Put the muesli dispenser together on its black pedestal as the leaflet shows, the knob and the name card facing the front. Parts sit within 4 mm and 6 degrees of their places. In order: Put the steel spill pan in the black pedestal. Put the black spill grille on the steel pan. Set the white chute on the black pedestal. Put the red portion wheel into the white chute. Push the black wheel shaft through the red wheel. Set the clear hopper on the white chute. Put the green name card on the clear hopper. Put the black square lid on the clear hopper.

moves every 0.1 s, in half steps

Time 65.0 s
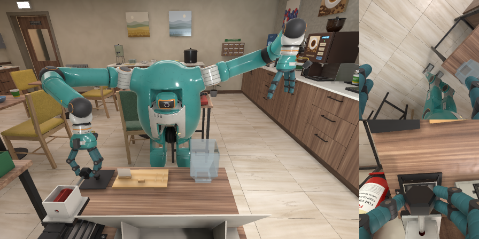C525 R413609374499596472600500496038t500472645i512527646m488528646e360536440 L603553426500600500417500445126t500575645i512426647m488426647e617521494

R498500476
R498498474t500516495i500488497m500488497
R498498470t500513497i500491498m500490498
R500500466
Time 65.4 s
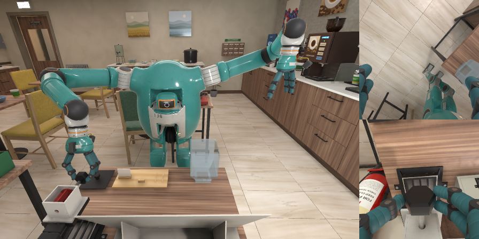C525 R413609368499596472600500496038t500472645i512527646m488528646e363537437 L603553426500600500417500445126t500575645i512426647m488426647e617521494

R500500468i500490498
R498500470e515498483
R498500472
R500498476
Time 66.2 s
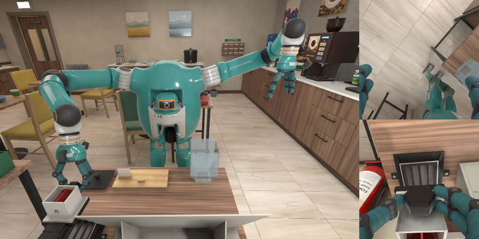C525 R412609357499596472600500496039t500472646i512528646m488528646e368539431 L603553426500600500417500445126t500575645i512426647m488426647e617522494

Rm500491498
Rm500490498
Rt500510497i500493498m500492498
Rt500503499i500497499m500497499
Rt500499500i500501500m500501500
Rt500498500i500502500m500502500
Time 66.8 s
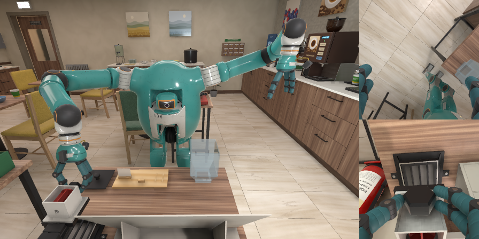C525 R412609357499596472600500496041t500471646i512528646m488529646e368539431 L603553426500600500417500445126t500575645i512426647m488426647e617522494

Rt500497500i500504500m500504500
Rt500496500i500504500m500505500
Rt500494500i500506500m500505500
Ri500504500
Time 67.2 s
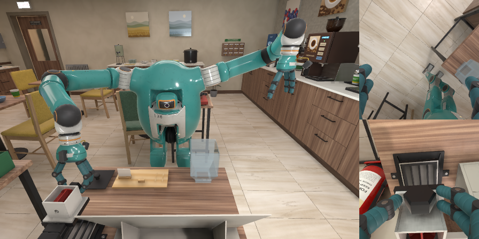C525 R412609357499596472600500496049t500467646i512532646m488533646e368539431 L603553426500600500417500445126t500575645i512426647m488426647e617522494

Rt500497500
hold
R500498504t500496500i500504500m500504500
R506486526t500488500i500512500m500512500
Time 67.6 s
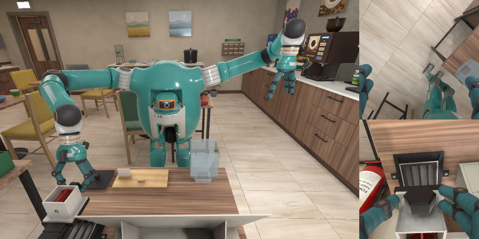C525 R412609358499596472600500496057t500462646i512536646m488536646e368538431 L603553425500600500417500445126t500575645i512426647m488426647e617522494

R517474551t500480500i500520500m500520500
R544472561t500475500i500526500m500526500
R570478559t500472500i500528500m500528500
R584484552t500479500i500517501m500517501e525484482
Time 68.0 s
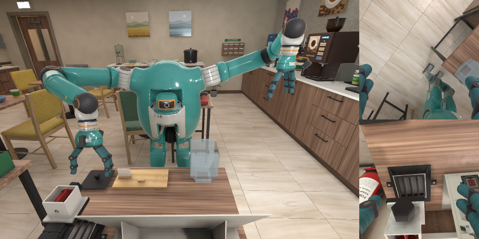C525 R424604371499596472600500496116t500433646i512566647m488566647e366535434 L603553426500600500417500445126t500575645i512426647m488426647e617522494

R590486550t500487499i500512499m500512499e534484474
R591486546
R593492544i500504499
R597490540i500502500m500502500
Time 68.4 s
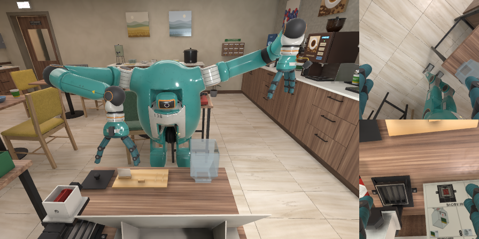C525 R444601381499596472600500496126t500425645i512574646m488573647e375533427 L603553426500600500417500445126t500575645i512426647m488426647e617521494

R597494538
R597496536500498500500
R599494535e582492462
R599494535500500500500
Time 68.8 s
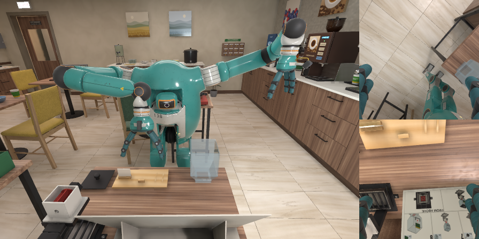C525 R466600390499596472600500497126t500424645i512574647m488574647e391532418 L603553426500600500417500445126t500575645i512426647m488426647e617521494

R597496536
R597498536
R597496536
R597494538
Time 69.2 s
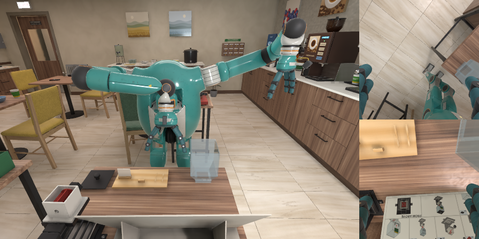C525 R487599398499596473600500497126t500424645i512574647m488574647e411532412 L603553425500600500417500445126t500575645i512426647m488426647e617521494

R595496540e596492496
R595496540
R595496540
R595496540
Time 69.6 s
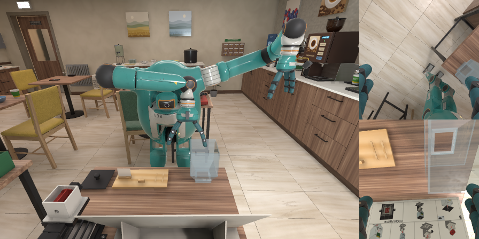C525 R508598407498596473600501497126t500424645i512574647m488574647e433531412 L603553426500600500417500445126t500575645i512426647m488426647e617521494

R591498540
R581500537
R564502530
R535502518
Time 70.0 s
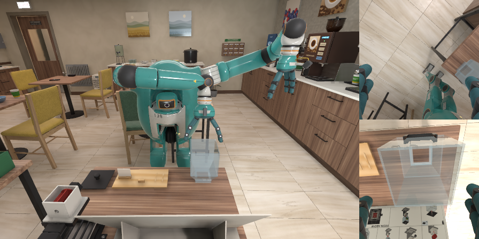C525 R524598414498596473600501497126t500424645i512574647m488574647e451533417 L603553426500600500417500445126t500575645i512426647m488426647e617521494

R510500505
hold
hold
R500526498
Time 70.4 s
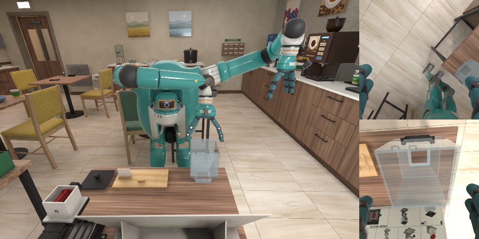C525 R525599414499596473600500497126t500424645i512574647m488574647e453533417 L603553426500600500417500445126t500575645i512426647m488426647e617521494

R500550496500498498500
R500554498e502524498
R500544500
R500526500
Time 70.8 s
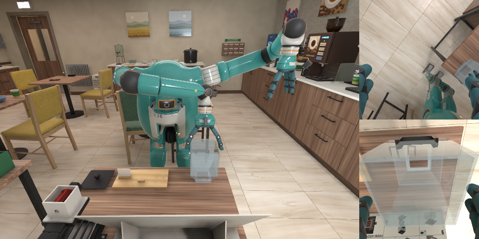C525 R525609414500596473600500498126t500424645i512574647m488574647e453538417 L603553426500600500417500445126t500575645i512426647m488426647e617521494

hold
R500500500
Rt500505500i500496500m500496500
Rt500512500i500489500m500488500
Rt500508503i500494502m500494502
Rt500501499i500499499m500500499
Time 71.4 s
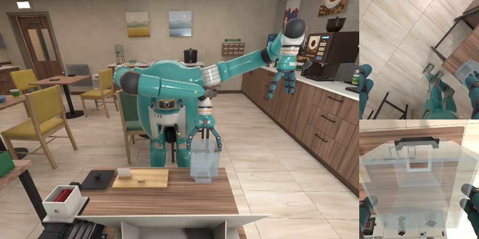C525 R525610414500596473600499498118t500432646i512567647m488567647e453539417 L603553426500600500417500445126t500575645i512426647m488426647e617521494

Rt500505502i500496501m500496501
Rt500520503i500484502m500484502
Rt500533503i500474503m500474503
Rt500535502i500473503m500473503
Rt500536502i500472503m500473503
Rt500535501m500472502
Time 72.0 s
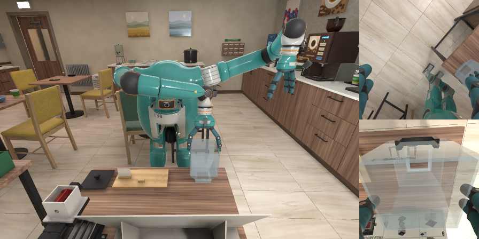C525 R525610414500596473600500497114t500435647i512566647m488565647e453539417 L603553426500600500417500445126t500575645i512426647m488426647e617521494

hold
hold
R485478491
R468458478
R448448465t500533502m500473503
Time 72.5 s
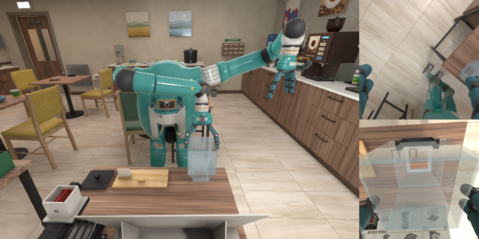C525 R520604411500596473600499498114t500435646i512566647m488565647e449536415 L603553426500600500417500445126t500575645i512426647m488426647e617521494

R433448458t500532502i500473503m500474503
R427448453
R425452453t500531502i500474503m500475503
R427454453t500530502
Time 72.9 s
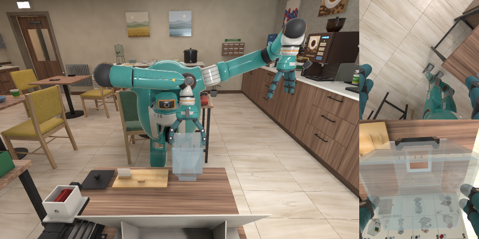C525 R504593400500596472600499498114t500434646i512566647m488565647e432530412 L603553425500600500417500445126t500575645i512426647m488426647e617521494

R425454453i500475503e426472501
R425454453e426472505
R425454453e428478509
R425456453e433482511
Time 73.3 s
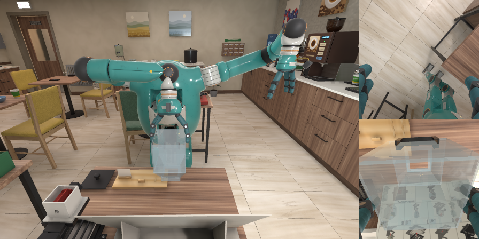C525 R487583389500596472600499498114t500434646i512566647m488565647e415525413 L603553426500600500417500445126t500575645i512426647m488426647e617521494

R425456453e435484514
R425456453e439488516
R425454451e443484520
R425456453
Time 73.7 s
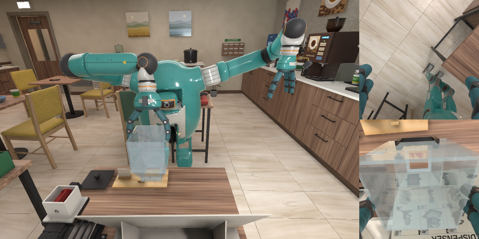C525 R470574379500596472600499498114t500434646i512566647m488565647e401522417 L603553426500600500417500445126t500575645i512426647m488426647e617521494

R427452453
R427452455
R427452455
R425452455
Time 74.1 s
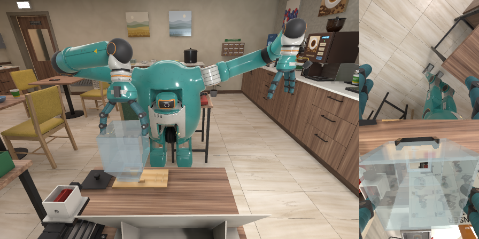C525 R454563368500596472600499498114t500434646i512566647m488565647e391520421 L603553425500600500417500445126t500575645i512426647m488426647e617521494

R425456453
R423464453
R419470451e477492516
R417476452
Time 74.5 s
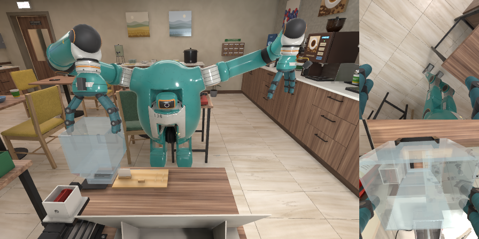C525 R436556357500596472600499498114t500434646i512566647m488565647e385518425 L603553425500600500417500445126t500575645i512426647m488426647e617521494

R417482452
R417494452
R417502454
R427506461
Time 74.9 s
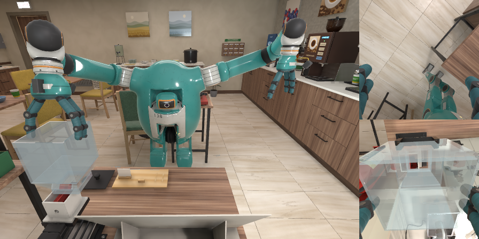C525 R418555346500596472600500498114t500434646i512566647m488565647e383520425 L603553425500600500417500445126t500575645i512426647m488426647e617521494

R444508468
R469504482
hold
R500498500
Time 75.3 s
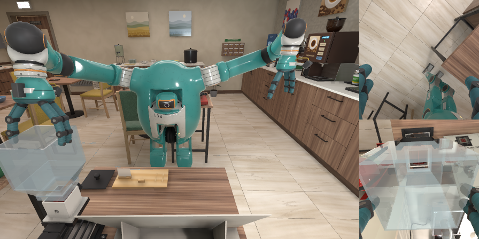C525 R412556343500596471600500498114t500434646i512566647m488565647e382521425 L603553425500600500417500445126t500575645i512426647m488426647e617521494

hold
hold
R500508500500502498500
R500518498502502498500
R498520498
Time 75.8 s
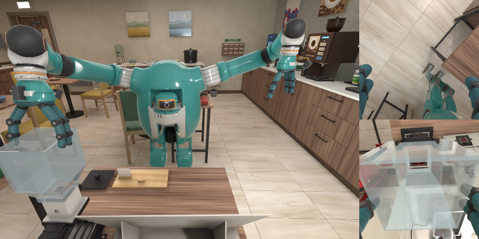C525 R412558343500596472600499497114t500434646i512566647m488565647e382523425 L603553426500600500417500445126t500575645i512426647m488426647e617521494

R500516500
R500516502e492500505
R500516502
R500508502
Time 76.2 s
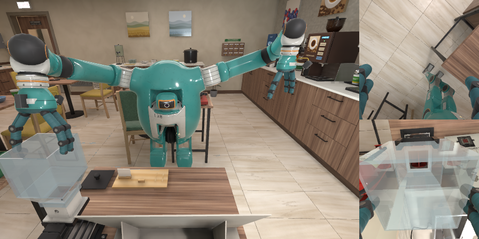C525 R412563343500596472600499497114t500434646i512566647m488565647e381524425 L603553425500600500417500445126t500575645i512426647m488426647e617522494

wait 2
R500500500t500522503i500482503m500482503
Rt500507501i500494501m500494501
Rt500499500i500501500m500501500
Rt500498500i500502500m500502500
R500500500t500497500i500503500m500503500
Rt500497501i500504501m500504501
Rt500493500i500505500m500505500
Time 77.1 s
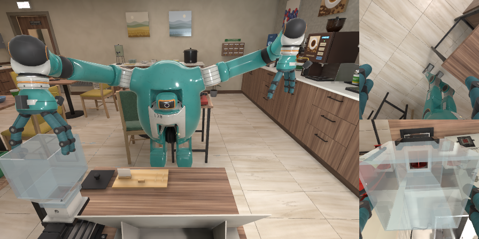C525 R412563343500596472600499497123t500430646i512570647m488570647e381524425 L603553426500600500417500445126t500575645i512426647m488426647e617522494

Rt500495500
hold
Rm500501500
R500496502t500504500i500496500m500496500
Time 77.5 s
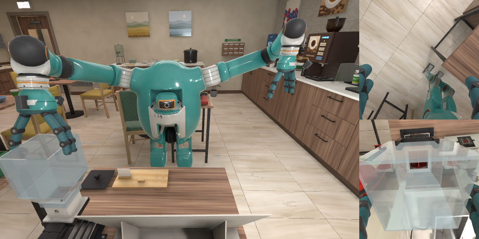C525 R412563343500596472600499497126t500425646i512573647m488574647e381524425 L603553426500600500417500445126t500575645i512426647m488426647e617522494

R502474502500498500500t500512500i500489500m500488500
R505450508500494500500i500489500
R512442529502484502500t500510499i500490499m500490499
R519448551506474504500t500495500i500504500m500490500
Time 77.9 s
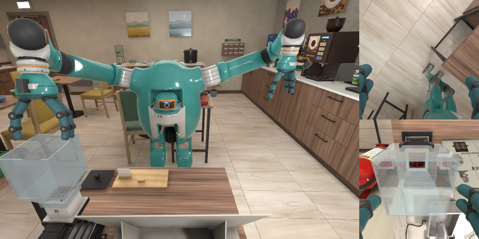C525 R414553347502596473600500506105t500438646i512561647m488560647e381520426 L603553425500600500417500445126t500575645i512426647m488426647e617522494

R525462568506466504500t500492500m500489500
R525480578506464502500m500488500
R522502583508464501500m500489500e460494533
R520522583508464503500m500489500
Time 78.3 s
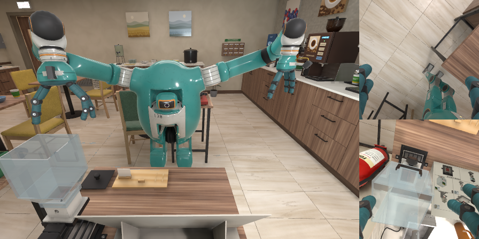C525 R419550365505598479595502532112t500429646i512569647m488547647e374518433 L603553426500600500417500445126t500575645i512426647m488426647e617522494

R517540577508466503500m500488500
R515556571508466503500i500501500m500488500
R512566563508464503500m500488500
R510570557508464501500m500488500
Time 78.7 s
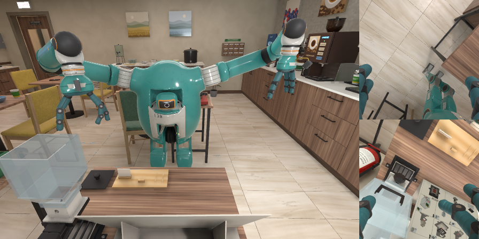C525 R422563381507599485582503557106t500429646i512570647m488534647e366522438 L603553426500600500417500445126t500575645i512426647m488426647e617522494

R509574551508464501500m500488500
R509578547508464503500m500487500e481522513
R511580545508464503500m500488500
R511582543508464503500t500518502i500489502m500493497
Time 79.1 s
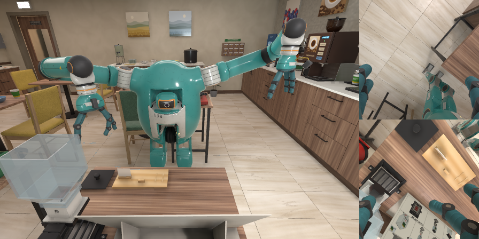C525 R424580392508599493564501577099t500429646i512570647m488520647e361527441 L603553426500600500417500445126t500575645i512426647m488426647e617521494

R511584539506466504500t500508500i500497500m500497500
R511584537506464502500t500514499i500490499m500497500
R513584537506464502500t500512498i500492499
R515584537508464503500t500514499i500491499m500498500e503530488
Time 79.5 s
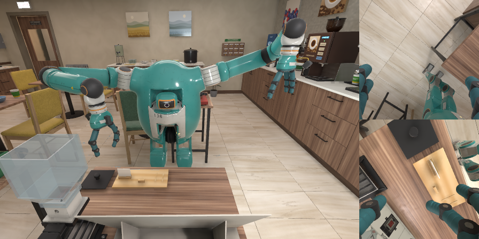C525 R427599400506600500540498592073t500447646i512558647m488516647e360536441 L603553426500600500417500445126t500575645i512426647m488426647e617521494

R514584535508466503500t500514500i500489500
R514584535506466504500t500512500i500489500
R514584533506464504500t500511500i500488500
R516582533506464504500t500511500i500488500
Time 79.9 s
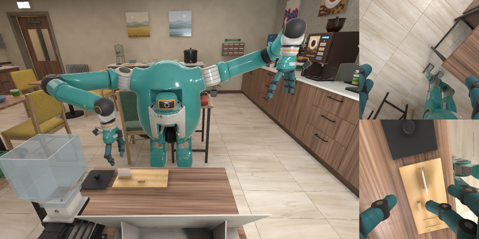C525 R430618408503600506514493599053t500461646i512546647m488516646e362544437 L603553426500600500417500445126t500575645i512426647m488426647e617522494

R516572529504470504500t500512500i500488500
R511556521504478502500t500512500i500488500
R507532512502488502500t500512500i500488500
R502510502500496500500t500513500i500488500
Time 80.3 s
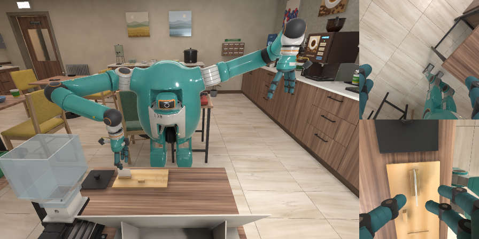C525 R432628412500600509500491600032t500475646i512532647m488516646e365551434 L603553426500600500417500445126t500575645i512426647m488426647e617522494

Rt500506500i500488500
Rt500506500i500488500
Rt500505498i500496499m500497499
Rt500517494i500491497m500489496
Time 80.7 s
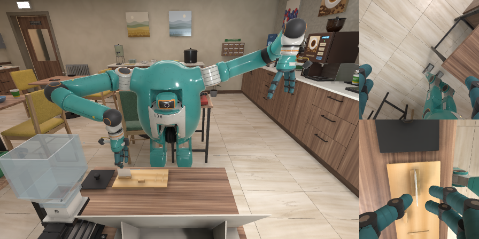C525 R432628412500600509500491600018t500483645i512522646m488515646e365551434 L603553426500600500417500445126t500575645i512426647m488426647e617522494

R500506500t500501500i500495500m500501500
R500522498t500504499i500494499m500497499
R502536498498500498500t500492503i500498501m500506502
R502540498
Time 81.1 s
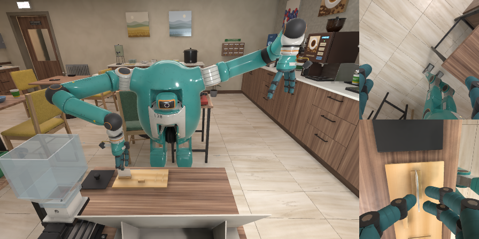C525 R433633411501600508500492600011t500486644i512516646m488513645e365554434 L603553425500600500417500445126t500575645i512426647m488426647e617522494

R500532500i500500501
R500516500
hold
hold
Rt500505500i500495500m500496500
